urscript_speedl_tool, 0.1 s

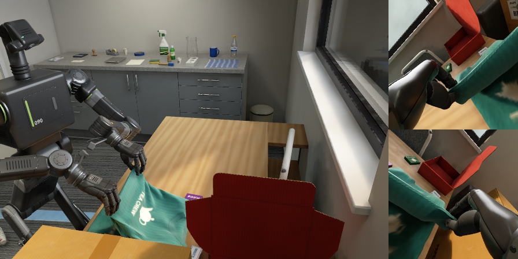R -289 661 768, 22 97 -8, 97 -22 -13, 1, tips 21 34 125, 22 53 126, 5 49 127, -12 47 122, -28 49 109. L -246 668 980, 21 98 -5, -91 22 34, 3, tips 11 -33 124, 22 -49 125, 5 -52 127, -13 -48 122, -27 -49 110. Base. Camera 879, -2 45 89, 100 4 0

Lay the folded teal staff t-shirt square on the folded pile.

speedl(in_tool([-0.003, -0.066, 0.050, 0.00, 0.00, 0.00]), a=5) # right
rq_move(255) # right
set_thumb([0.000, 0.000, 0.000]) # right
set_index([0.000, 0.000, 0.000]) # right
set_middle([0.000, 0.000, 0.000]) # right
set_ring([0.000, 0.000, 0.000]) # right
set_little([0.000, 0.000, 0.000]) # right
speedl(in_tool([0.016, 0.067, 0.047, 0.00, 0.00, 0.00]), a=5) # left
rq_move(255) # left
set_thumb([0.000, 0.000, 0.000]) # left
set_index([0.000, 0.000, 0.000]) # left
set_middle([0.000, 0.000, 0.000]) # left
set_ring([0.000, 0.000, 0.000]) # left
set_little([0.000, 0.000, 0.000]) # left
set_base([0.000, 0.000, 0.00])
